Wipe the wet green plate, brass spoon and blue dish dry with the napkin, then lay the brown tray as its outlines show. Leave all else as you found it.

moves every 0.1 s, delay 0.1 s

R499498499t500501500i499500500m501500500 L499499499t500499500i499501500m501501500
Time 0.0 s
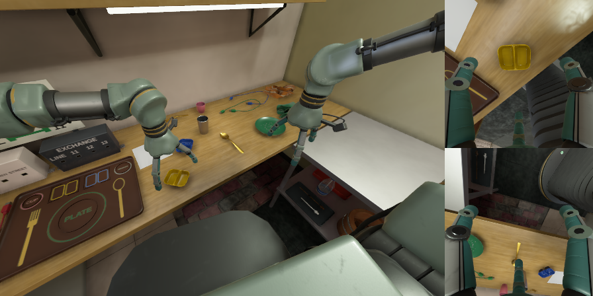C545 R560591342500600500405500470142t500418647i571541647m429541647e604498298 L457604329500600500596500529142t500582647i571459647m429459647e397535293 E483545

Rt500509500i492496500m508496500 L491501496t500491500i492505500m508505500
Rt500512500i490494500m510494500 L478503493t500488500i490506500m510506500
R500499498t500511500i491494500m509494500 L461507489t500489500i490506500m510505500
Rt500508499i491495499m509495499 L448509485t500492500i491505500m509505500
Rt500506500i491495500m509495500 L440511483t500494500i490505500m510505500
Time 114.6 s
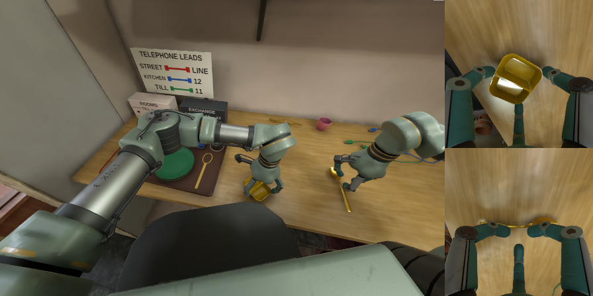C549 R610623316500600500559500580032t500476633i521512633m479512633e643561254 L534629315500600500490500599091t500554647i546473647m453474647e463564317 E491549

Lt500499500i494504500m507503500
Lt500495500i489506499m511506499
hold
Lt500493500i490505499m510505499
hold
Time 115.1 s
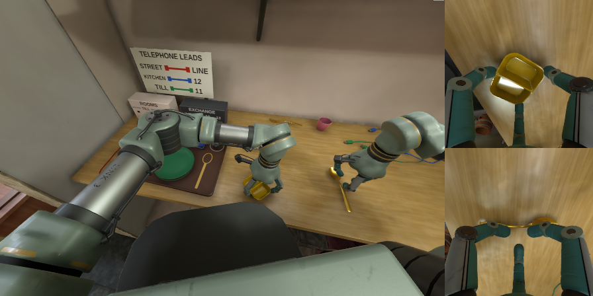C549 R610623316500600500559500580032t500476633i521512633m479512633e643561254 L534629316500600500490500599087t500554647i544475646m456476646e463564317 E491549

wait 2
L499485499
L499469499e502484501
L499452499
L497443500
L489443506500497500500
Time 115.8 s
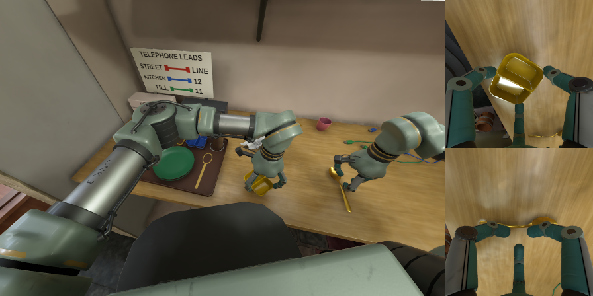C549 R610623316500600500559500580032t500476633i521512633m479512633e643561254 L534615316500600500490500599087t500554647i544475646m456476646e463555318 E491549

L478450514500495500500
L465465524500492500500
L455479532500490500500
L449491536500489500500
L448496537500489500500
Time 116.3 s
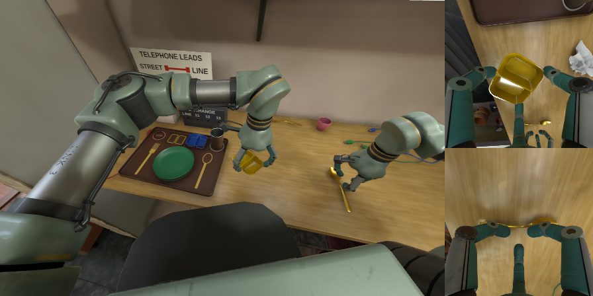C549 R610623316500600500559500580032t500476633i521512633m479512633e643561254 L521600326500600500479500598087t500554647i544475646m456476646e452545319 E491549

L448498537500489500500
L449499537500489501500
L448499537500489501500
L448499537501488500500
L448498538501488500500
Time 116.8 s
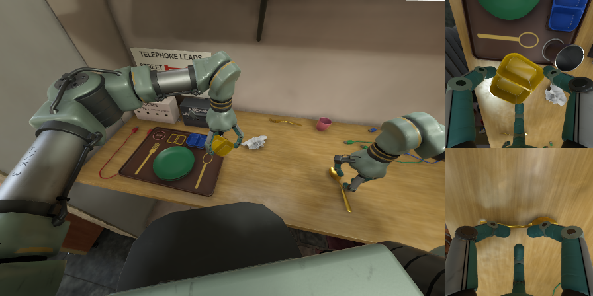C549 R610623316500600500559500580032t500476633i521512633m479512633e643561253 L495600345500600500461500592087t500554647i544475646m456476646e430544317 E491549

L448499537501488500500
L449498537500489500500e481502496
L448499537500489500500m510503499
L448499537500488501500
L448499537501488501500
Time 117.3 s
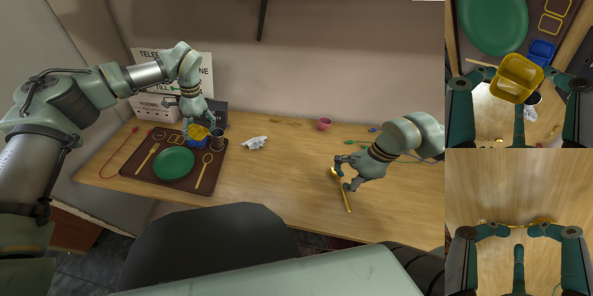C549 R611623316500600500559500580032t500476633i521512633m479512633e643561253 L471600363500600499444501583087t500553647i544475646m457475646e420544315 E491549

L449499537501489500500
L449502537501490500500
L450510535501489500500
L455520532501489501500
L469537521500492501500
